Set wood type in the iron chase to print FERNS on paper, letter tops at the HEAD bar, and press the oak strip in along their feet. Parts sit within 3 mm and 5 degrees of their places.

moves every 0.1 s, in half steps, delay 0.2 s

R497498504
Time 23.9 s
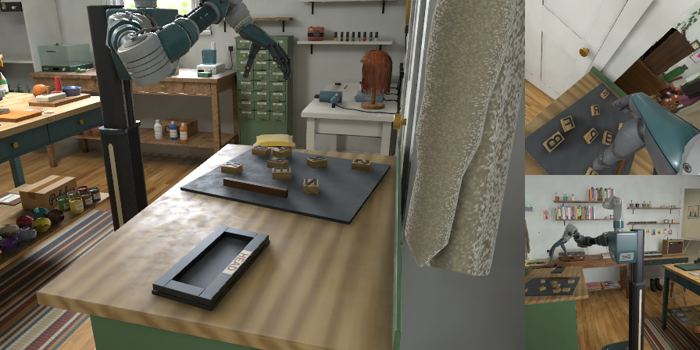C521 R502544564499600500598501478096t515488623i521606624m504606625r487607622l472604602e433527506

hold
Ri501500500r500489501l500498501
R499500503i502500500m501500500r500458494l502476507
Rm502500500r502436467l506446496
Rm502500500r503448447l507438468
Ri501500500r502476454l504461454
Rr501496475l502487462
Rr500500493l500501484
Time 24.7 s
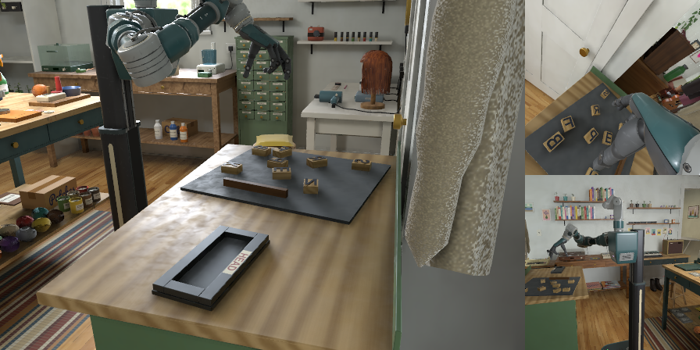C521 R502544564499600500598501478096t515488623i523606624m506606625r489543592l477551599e433527506

Rl501500495
Rr500500498 B499497502
Rl501500498 B496491508
B491481517
Rl500500499 B487471526
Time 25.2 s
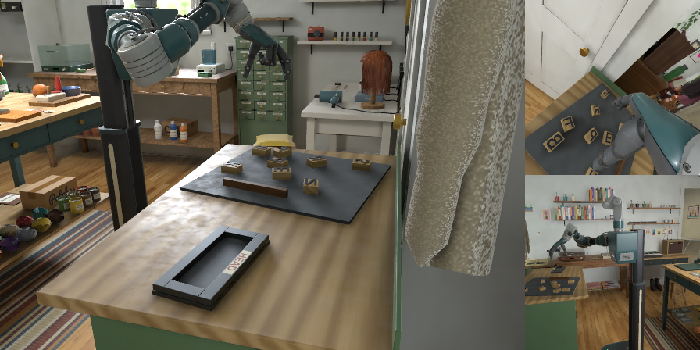C521 R502544564499600500598501478096t515488623i524605624m506606625r490540567l479539561e433527506

B484462532
B482456537
B480452541
B479450543
B479451543
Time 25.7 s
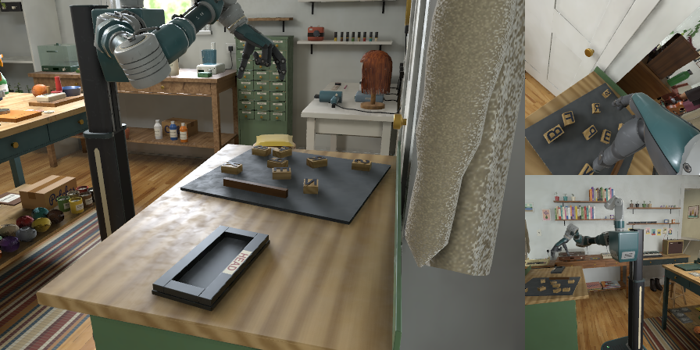C521 R497544560499600500599501487096t515488623i524605624m506606625r490540566l479539560e434527496

B480453541
B482458537
B485464532
B488472525
B492480517
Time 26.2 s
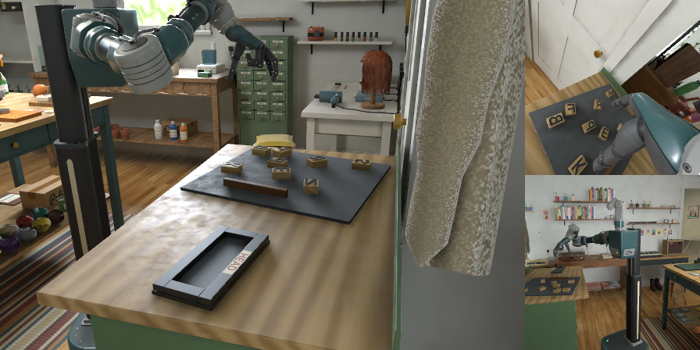C521 R491544554499600500600501502096t515488623i524605624m506606625r490540566l479539560e439527482

B496490508
hold
hold
hold
hold
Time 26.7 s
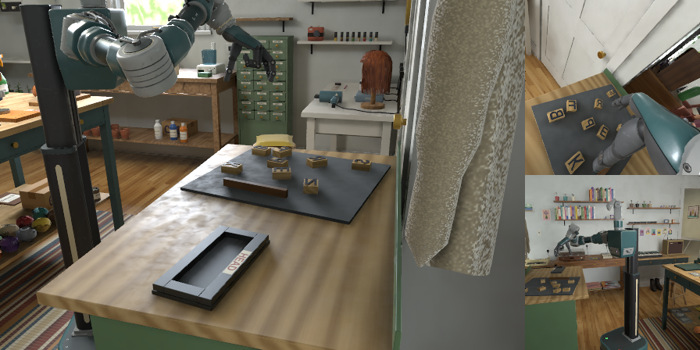C521 R490545551499600500600501508096t515488623i524605624m506606625r490540566l479539560e442527477

hold
hold
hold
hold
R504514511500494500500t500504501i500493501m500496500
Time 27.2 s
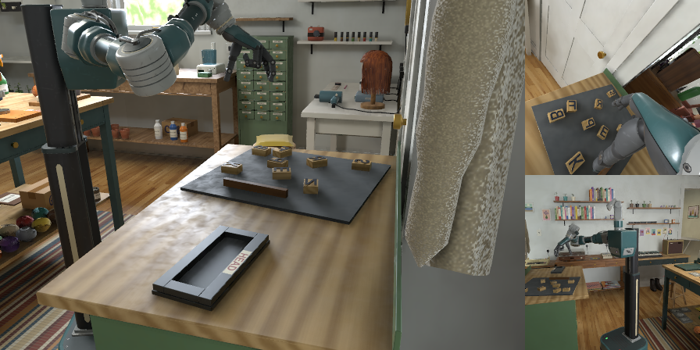C521 R490544551499600500600501508096t515488623i524605624m506606625r490540566l479539560e441527476

R514534522500486500500t500509501i500488501m500491500
R527560535500476500500t500511501i500486501m500488500
R537578546499468498500t500513500i500488500m500488500
R542588550499464498500t500512500i500496500m500488500
R543590552500462500500t500506500i500496500m500495500
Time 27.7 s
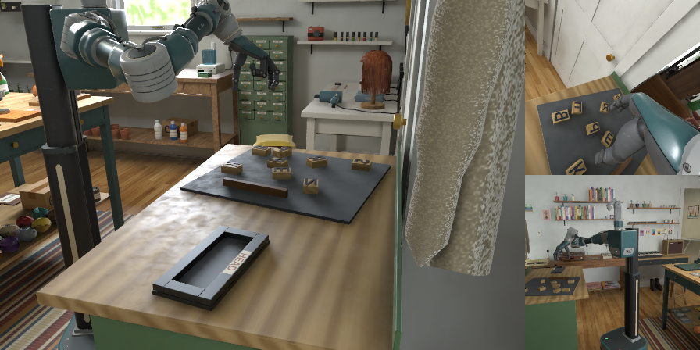C521 R494553556498600500598502520082t515498624i524592626m506596625r490540566l479539560e442530478

R541590553500462500500t500505500i500497500m500495500
R542590554501462497500t500505500i500498500m500499500
R542592554501462497500t500513500i500496500m500495500r500501498l500500498e516536532
R540590551501464497500t500502500i500499500m500499500r500501500l501500500
R532582541503470496500t500497500m500499500
